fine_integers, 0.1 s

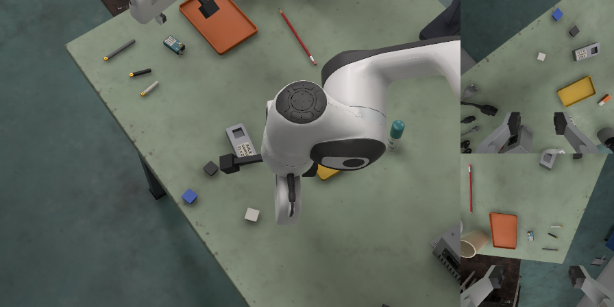R 449 -338 263, 1 1 -100, 100 2 1, 80. L 558 54 235, 4 -9 -100, -66 -75 4, 42. Camera 957 442 1452, -27 -36 -89, -73 68 -5
44949,-33793,26328,22004,22418,269,8000,55840,5427,23489,28778,-10752,1125,4200

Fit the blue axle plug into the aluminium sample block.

44950,-33802,26323,22008,22423,274,8000,56210,2137,21779,29223,-8952,2236,4200
